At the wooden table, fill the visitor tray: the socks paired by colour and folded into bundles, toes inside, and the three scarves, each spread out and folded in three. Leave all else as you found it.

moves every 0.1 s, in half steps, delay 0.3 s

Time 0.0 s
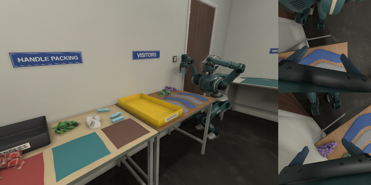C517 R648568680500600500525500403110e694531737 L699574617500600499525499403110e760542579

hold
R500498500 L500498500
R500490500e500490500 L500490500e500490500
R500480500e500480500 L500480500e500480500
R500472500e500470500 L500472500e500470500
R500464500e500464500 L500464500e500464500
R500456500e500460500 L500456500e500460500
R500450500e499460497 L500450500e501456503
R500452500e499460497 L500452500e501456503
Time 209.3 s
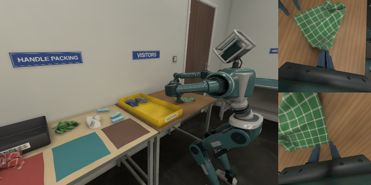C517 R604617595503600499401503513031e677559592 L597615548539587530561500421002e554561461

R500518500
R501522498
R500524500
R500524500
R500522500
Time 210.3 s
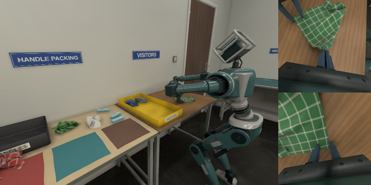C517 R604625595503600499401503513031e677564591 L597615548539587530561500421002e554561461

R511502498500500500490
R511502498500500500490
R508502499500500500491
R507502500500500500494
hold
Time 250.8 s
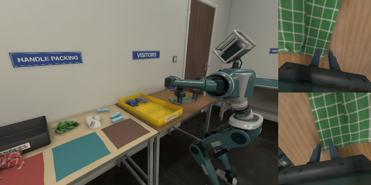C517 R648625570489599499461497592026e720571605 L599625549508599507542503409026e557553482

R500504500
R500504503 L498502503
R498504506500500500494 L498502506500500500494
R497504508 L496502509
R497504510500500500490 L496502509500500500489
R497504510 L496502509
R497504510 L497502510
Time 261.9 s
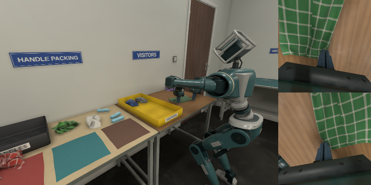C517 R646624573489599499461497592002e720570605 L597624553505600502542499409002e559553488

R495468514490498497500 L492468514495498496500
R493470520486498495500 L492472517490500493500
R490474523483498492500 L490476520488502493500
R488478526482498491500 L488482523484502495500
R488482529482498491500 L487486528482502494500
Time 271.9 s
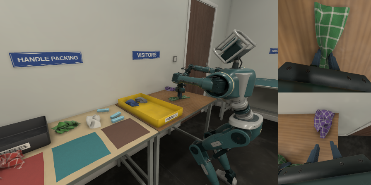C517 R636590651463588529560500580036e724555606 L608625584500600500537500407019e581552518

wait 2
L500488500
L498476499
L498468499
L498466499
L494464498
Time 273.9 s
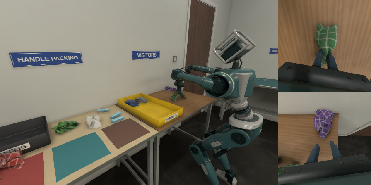C517 R636590651463588529560500580036e724555606 L604607582500600499538500407016e577543513

L466436482496492505500
L463446482496492505500
L460454483499492504500
L457464480498492503500
L456468479496494505500
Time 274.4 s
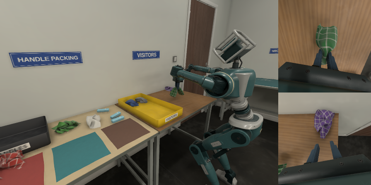C517 R636590651463588529560500580036e724555606 L596591578496600498545500411016e575535508

L451472478496494505500e490478477
L447474478498494506500
L445476476498494506500
L445476474496494505500
L442478474496494505500
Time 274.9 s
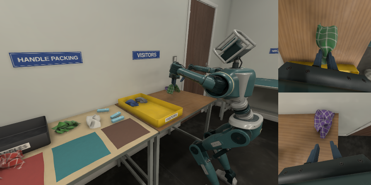C517 R636590651463588529560500580036e724555606 L583582571493600496550500414016e571529501

L440482473496494505500
L440486473498494506500
L442488471498496506500
L442490471496496505500
L439494472496496505500
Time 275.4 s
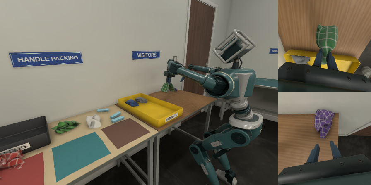C517 R636590651463588529560500580036e724555606 L566576563488599492556500417016e567528494

L442498471496498505500
L442500471495498506500
L442498471497496508500
L442500471497496508500
L441502468495498506500
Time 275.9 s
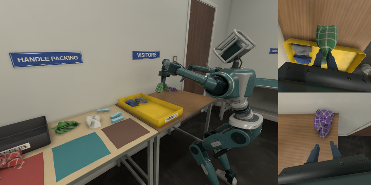C517 R636590651463588529560500580036e724555606 L551575555484598489558500418016e564528487

L441502468495498506500
L440502467495498506500
L438502469495498506500e496498485
L438504469495498506500
L440506467497498508500
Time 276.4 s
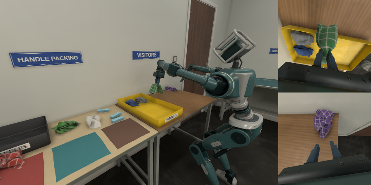C517 R636590651463588529560500580036e724555606 L535576546479596484560500420016e561529482

L438508466497498508500
L441508468495498506500
L464506481
hold
hold
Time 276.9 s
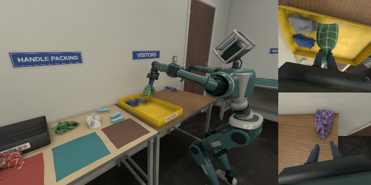C517 R636590651463588529560500580036e724555606 L519577536474594480561500421016e560530478

hold
hold
hold
hold
hold
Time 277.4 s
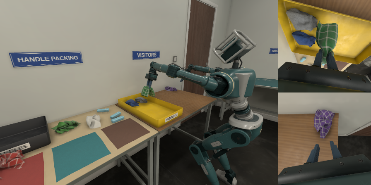C517 R636590651463588529560500580036e724556606 L517578535473594479561500421016e560531478

hold
hold
hold
hold
hold
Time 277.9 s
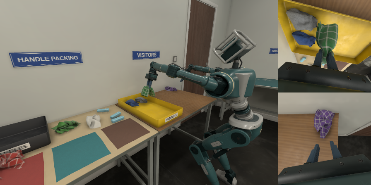C517 R636590651463588529560500580036e724556606 L517578535473594479561500421016e560531478

hold
L498510476
L499522452
L496528445
L497530450501500498500
L498534459
L499536464502500497500
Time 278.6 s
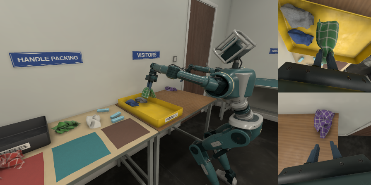C517 R636590651463588529560500580036e724556606 L517582527473594479561500421016e557532469

L497538470
L497540478502500497500
L498544483
L495548486502500497500
L497550490502500497500
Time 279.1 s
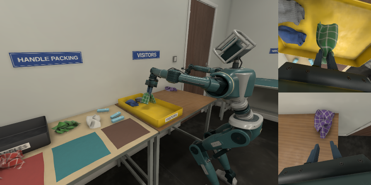C517 R636590651463588529560500580036e724556606 L517593517476595481561500421016e555537458

L496550495504500495500e498510496
L492546507505500494500e498508509
L486540519505500494500e498514519
L482538527505500494500
L479536532506500492500
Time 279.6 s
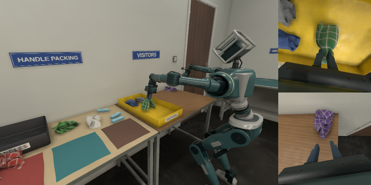C517 R636590651463588529560500580036e724556606 L516605516479596484561500421016e555541457

L479534532506500492500
L481532528506500492500
L482530524506500492500
L484528521505500494500
L488524519506500495500
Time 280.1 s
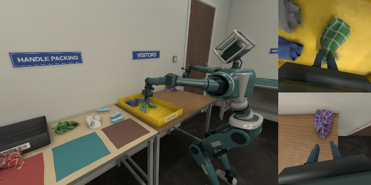C517 R636590651463588529560500580036e724555606 L510615524486598489561500421016e554547467

L492522514505500496500
L493518510502500497500
L493516510502500497500
hold
hold
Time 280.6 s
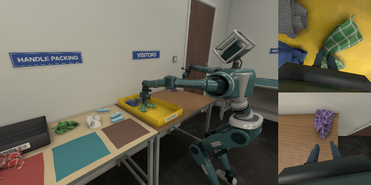C517 R636590651463588529560500580036e724555606 L506622528491599493561500421016e555551473

hold
L503500492
L509500484501500498500
L513500482
L515500484502500497500
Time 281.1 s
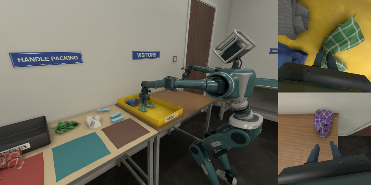C517 R636590651463588529560500580036e724555606 L507623527492599494561500421016e555552473

L513502482
L512500481501500498500
L512500484501500498500
L512500484502500497500
L513500482
